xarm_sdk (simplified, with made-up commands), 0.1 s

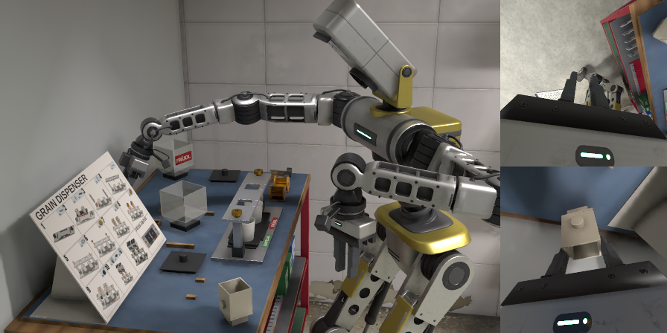R 691 -414 896, 50 1 -87, -2 100 0, 55. L 343 369 976, 0 0 -100, 29 -96 0, 24. Base. Camera 874 1405 1628, -29 -89 -35, -95 32 -3
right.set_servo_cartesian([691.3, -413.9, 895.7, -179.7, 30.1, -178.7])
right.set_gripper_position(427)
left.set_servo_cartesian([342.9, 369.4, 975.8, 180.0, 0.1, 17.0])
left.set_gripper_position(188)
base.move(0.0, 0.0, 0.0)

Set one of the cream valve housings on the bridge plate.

right.set_servo_cartesian([673.2, -405.4, 925.7, -179.7, 30.1, -170.7])
right.set_gripper_position(350)
left.set_servo_cartesian([342.7, 369.2, 975.9, 180.0, 0.1, 17.0])
